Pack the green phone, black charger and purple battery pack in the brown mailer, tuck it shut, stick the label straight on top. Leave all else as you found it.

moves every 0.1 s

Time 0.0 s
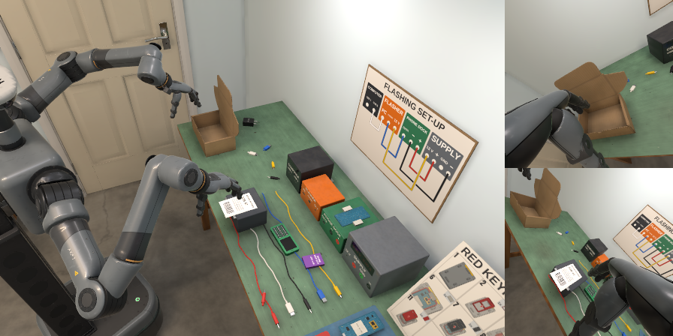C543 R474688423500600500570500571096t517487622i529606624m506607625r482607621e411696354 L434689541500600500430499429096t517513622i529394623m506393625r482393621e332649554

hold
R500498500 L500498500
R500494500e500494500 L500494500e500494500
R500488500e499488500 L500488500e500487500
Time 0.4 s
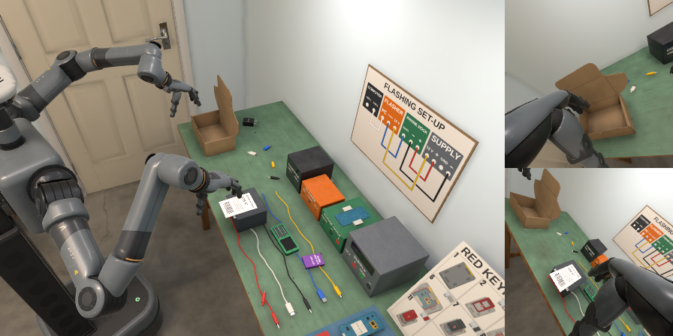C543 R474686423500600500570500571096t517487622i529606624m506607625r482607621e411695354 L434687542500600500430499429096t517513622i529394623m506393625r482393621e332648554

R499482500e499482500 L499482500e500482500
R499478500e500479500 L499478500e500479500
R500473500e502476500 L500474500e500476499
R500474500e502476500 L500474500e500477499
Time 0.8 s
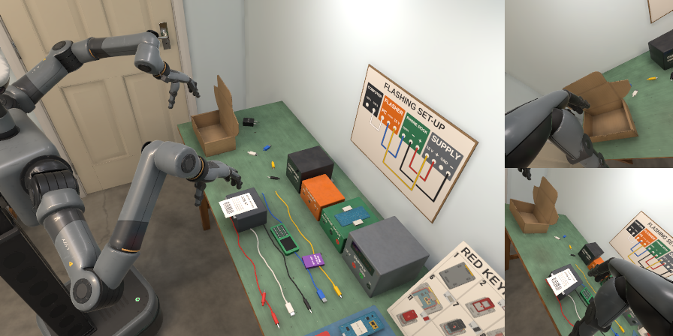C543 R474676423500600500570500571096t517487622i529606624m506607625r482607621e411686354 L434677542500600500429499429096t517513622i529394623m506393625r482393621e332639554

R500478500e501479500 L500478500e500480500
R500480500e500480500 L500480500e500480500
R500479500e500480500 L500479500e500479500
R500481500e499481500 L500480500e500480500
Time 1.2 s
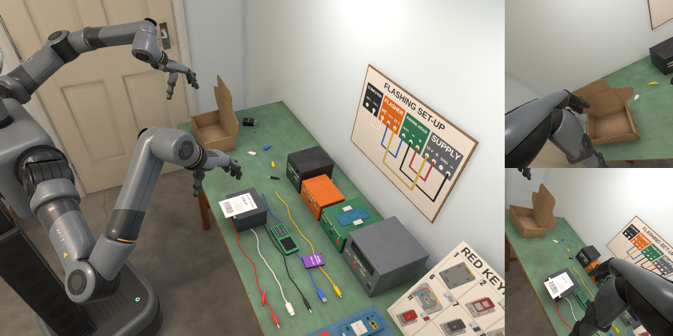C543 R474666423500600500570500571096t517487622i529606624m506607625r482607621e412677354 L434667542500600500430499429096t517513622i529394623m506393625r482393621e333630553

R500481500e499480500 L499481500e500480500
R499480500e500479500 L499480500e500480500
R499480500e500481500 L500480500e500480500
R500479500e500480500 L500479500e500480500
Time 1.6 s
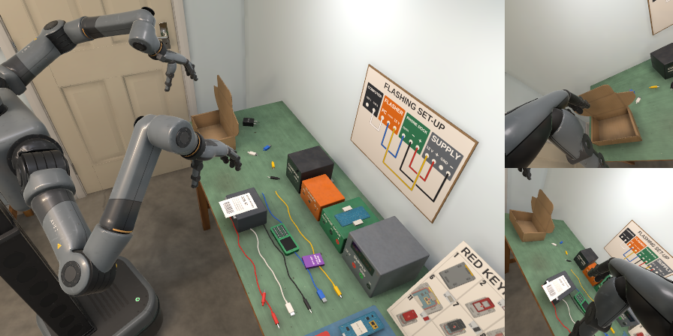C543 R474658423500600500570500571096t517487622i529606624m506607625r482607621e412668354 L434659541500600500430499429096t517513622i529394623m506393625r482393621e332621553

R500479500e500479500 L500480500e500479500
R500480500e500479500 L500480500e500479500
R500480500e500480500 L500479500e500480500
R500480500e500480500 L500480500e500480500
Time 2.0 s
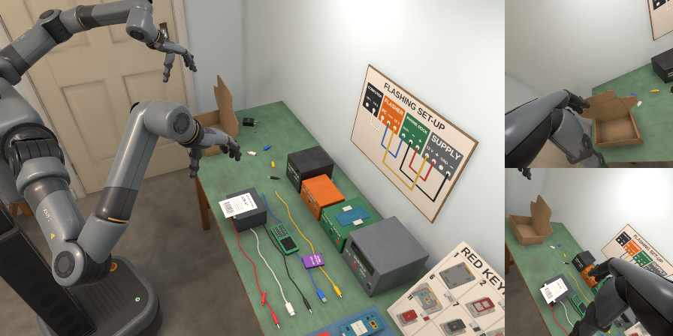C543 R474650423500600500570500571096t517487622i529606624m506607625r482607621e412659354 L434651541500600500430499429096t517513622i529394623m506393625r482393621e333612553

R500481500e499481500 L500482500e500481500
R499484500e498482499 L499484500e500482501
R499489500e497486499 L499489500e500486501
R500495500 L500495500e499493501
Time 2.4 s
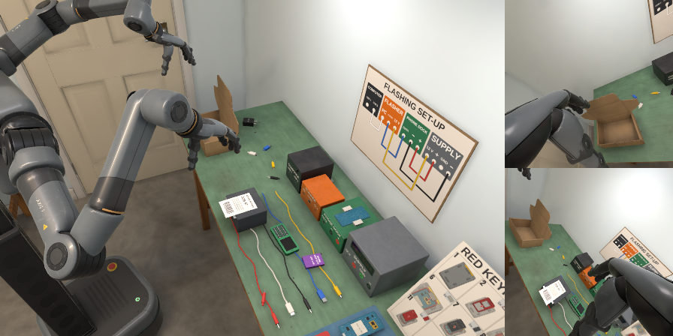C543 R474643423500600500570500571096t517487622i529606623m506607625r482607621e411652354 L434644542500600500430499429096t517513622i529394623m506393625r482393621e332605554

hold
hold
R500499500
hold
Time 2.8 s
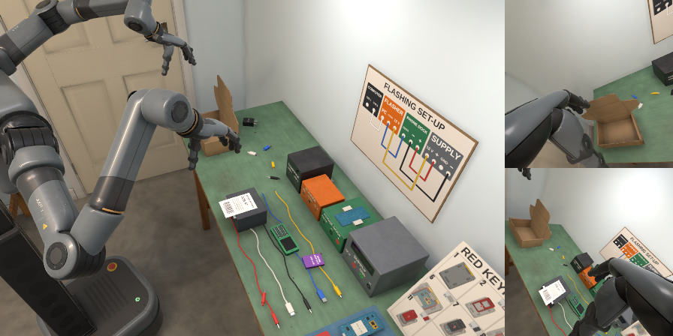C543 R474643423500600500570500571096t517487622i529606624m506607625r482607621e411651354 L434644541499600500430499429096t517513622i529394623m506393625r482393621e332604554

L499499500
B507500494
B520500483
B534499470
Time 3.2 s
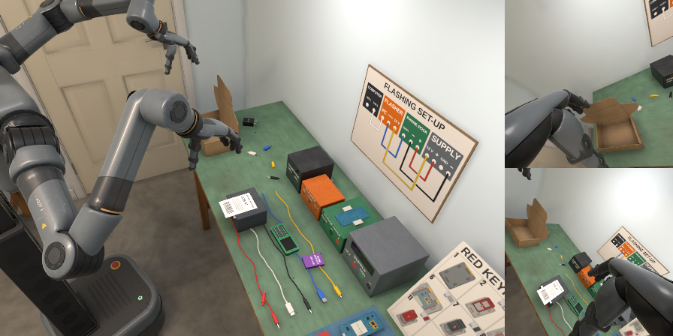C543 R476642421501600500573499569096t517487622i529606624m506607625r482607621e412651355 L440643541500600500427500431096t517513622i529394623m506393625r482393621e337604556

R506503503 L507504503 B546498460
R506503502 B555498454
B558497452
B557497452
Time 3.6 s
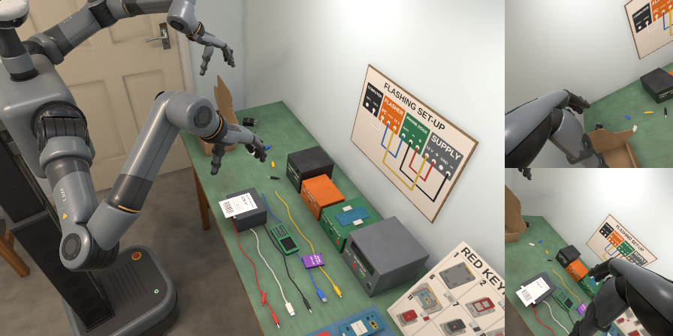C543 R491643416500600500582500558096t517487622i529606623m506607625r482607621e416651358 L473644540499600499418499442096t517513622i529394623m506393625r482393621e369604567

B551498457
B541499468
B528499478
L496497500 B513500489
